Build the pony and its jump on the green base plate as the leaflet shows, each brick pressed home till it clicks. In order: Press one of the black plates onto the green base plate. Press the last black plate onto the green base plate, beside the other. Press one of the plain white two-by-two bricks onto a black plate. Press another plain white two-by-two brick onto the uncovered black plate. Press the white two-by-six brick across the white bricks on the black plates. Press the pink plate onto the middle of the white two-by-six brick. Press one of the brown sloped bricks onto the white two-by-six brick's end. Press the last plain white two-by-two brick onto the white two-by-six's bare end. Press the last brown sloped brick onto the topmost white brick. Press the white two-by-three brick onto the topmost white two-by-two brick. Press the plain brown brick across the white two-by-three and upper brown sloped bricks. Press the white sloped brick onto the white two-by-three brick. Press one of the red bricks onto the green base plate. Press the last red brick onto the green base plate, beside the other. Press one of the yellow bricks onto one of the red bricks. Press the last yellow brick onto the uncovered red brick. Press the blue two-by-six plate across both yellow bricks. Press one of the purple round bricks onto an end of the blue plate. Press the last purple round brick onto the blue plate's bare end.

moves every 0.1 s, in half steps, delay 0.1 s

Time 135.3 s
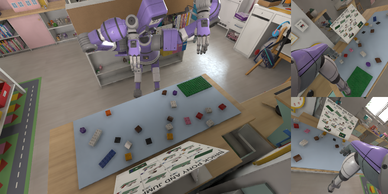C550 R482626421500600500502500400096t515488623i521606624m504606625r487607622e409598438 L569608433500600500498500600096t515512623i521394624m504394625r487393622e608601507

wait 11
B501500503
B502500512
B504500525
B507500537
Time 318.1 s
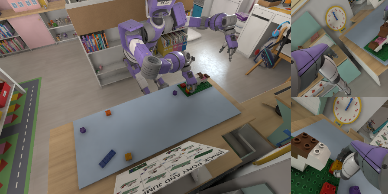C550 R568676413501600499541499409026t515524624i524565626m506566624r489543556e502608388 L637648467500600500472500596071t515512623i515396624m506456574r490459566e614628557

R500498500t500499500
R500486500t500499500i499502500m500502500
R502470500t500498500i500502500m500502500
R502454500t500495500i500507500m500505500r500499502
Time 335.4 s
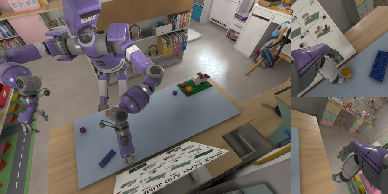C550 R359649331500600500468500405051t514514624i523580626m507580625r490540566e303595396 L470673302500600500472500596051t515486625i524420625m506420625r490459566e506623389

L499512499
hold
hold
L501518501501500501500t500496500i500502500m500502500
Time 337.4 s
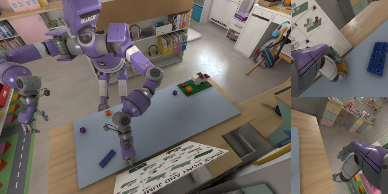C550 R359649331500600500468500405051t514514624i523580626m507580625r490540566e303595396 L470681302500600500474500597026t515473624i524432625m506432625r490459561e506626389

L524458530500510500500
L540466557500516500500r500499497e560472553
L553480575500520500500
L561490584501524501500
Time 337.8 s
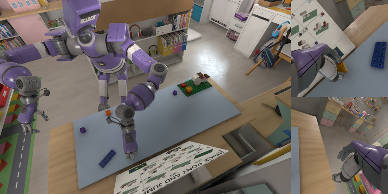C550 R359649331500600500468500405051t514514624i523580626m507580625r490540566e303595396 L476673310500600500483501598025t515473624i524432625m507432625r490458557e517621400

L564496587501526501500r500499499
L564496587501526501500
L562496588501526501500
L562496588501528501500
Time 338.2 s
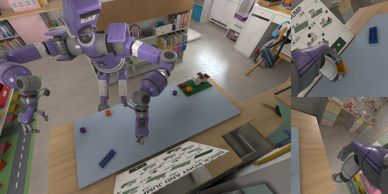C550 R359649331500600500468500405051t514514624i523580626m507580625r490540566e303595396 L490672329500600500502500600025t515473624i524432625m507432625r490457556e530615422

L564496587501528501500
L565496588500530500500
L564496587500530500500
L565496588501530501500
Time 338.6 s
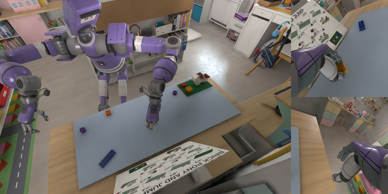C550 R359649331500600500468500405051t514514624i523580626m507580625r490540566e303595396 L503671348500600499523501597025t515473624i524432625m507432625r490457556e534605443

L565496588501530501500e497466585
L564496587501530501500e493478578
L564496587501530501500
L565496588501530501500
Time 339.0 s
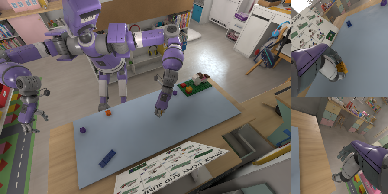C550 R359649331500600500468500405051t514514624i523580626m507580625r490540566e303595396 L517670367500600500544500590025t515473624i524432625m507432625r490457556e533599460

L564496587500530500500
L565496588500530500500
L565496588501530501500
L565496586501528501500t504469488m498515494
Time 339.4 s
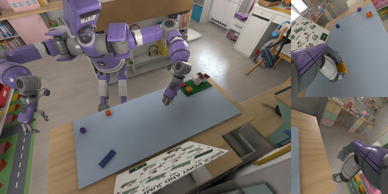C550 R359649331500600500468500405051t514514624i523580626m507580625r490540566e303595396 L531669386500600499563501578025t515473624i524432625m507432625r490457556e530599472

L564496587503528500500
L564498587503528500500e494510519
L565498588501526499500e494512519
L564496587500526500500
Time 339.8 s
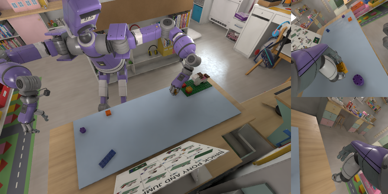C550 R359649331500600500468500405051t514514624i523580626m507580625r490540566e303595396 L544668405499600499578501563025t515473624i524432625m506432625r490457556e528600477

L562498586503524500500
L558502579503522500500
L549514565503518500500
L537526548503514500500
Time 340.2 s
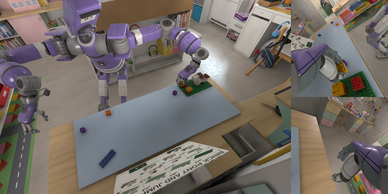C550 R359649331500600500468500405051t514514624i523580626m507580625r490540566e303595396 L557668423499600499587501549025t515473624i524432625m506432625r490457556e528602477

L519530526
L507528510501504499500
L503518503
hold
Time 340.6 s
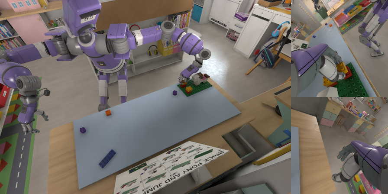C550 R359649331500600500468500405051t514514624i523580626m507580625r490540566e303595396 L561674428499600500590501544025t515473624i524432625m506432625r490457556e529604475

hold
hold
L500502500
L501504501501502501500
L501506501
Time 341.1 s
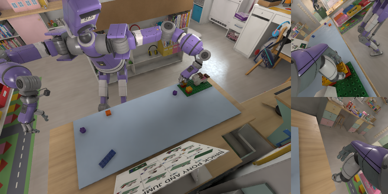C550 R359649331500600500468500405051t514514624i523580626m507580625r490540566e303595396 L561674428499600500590501544025t515473624i524432625m506432625r490457556e529604474

L500506500500502500500
L503504500
hold
L501500499
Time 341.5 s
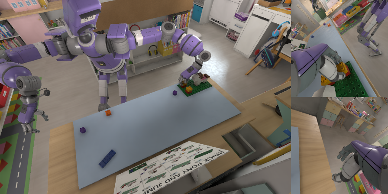C550 R359649331500600500468500405051t514514624i523580626m507580625r490540566e303595396 L561675428499600500590501543025t515473624i524432625m506432625r490457556e529604473

L498500496
L497502497
L494502500
L496502504
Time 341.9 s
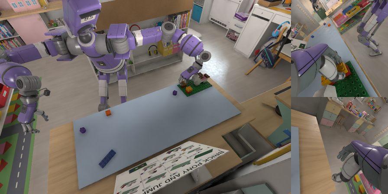C550 R359649331500600500468500405051t514514624i523580626m507580625r490540566e303595396 L561675427499600500590501543025t515473624i524432625m506432625r490457556e529604474

L500500506
L503502503
L504504498
L504512498
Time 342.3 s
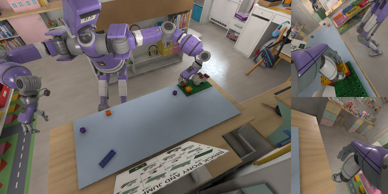C550 R359649331500600500468500405051t514514624i523580626m507580625r490540566e303595396 L561675428499600500590501543025t515473624i524432625m506432625r490457556e529604473

L501520499
L501522499t503470489m500515494
L501518499
L503520500
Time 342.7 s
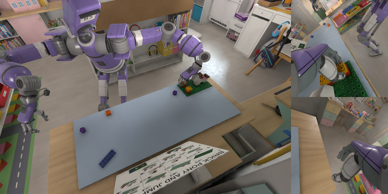C550 R359649331500600500468500405051t514514624i523580626m507580625r490540566e303595396 L560677428499600500590501543025t515473624i524433625m506433624r490457556e530605473

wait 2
L501512499t501484496i499508498m500507498
L501506499t499500500i500501500m500501500
L501502499t500501500i500499500m500499500
L500498500t500501500i500499500m500499500
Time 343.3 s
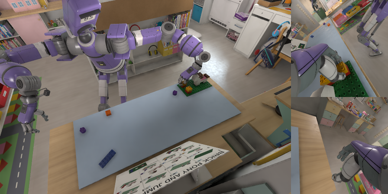C550 R359649331500600500468500405051t514514624i523580626m507580625r490540566e303595396 L560676428499600500590501543029t515475624i524431625m507431625r490457556e529604473

L500486500t500501500i500498500m500498500
L500470500t500502500i500498500m500498500
L500452500t500509500i500492500m500492500r500501504
L500436500t500511500i500490500m500490500r500502506
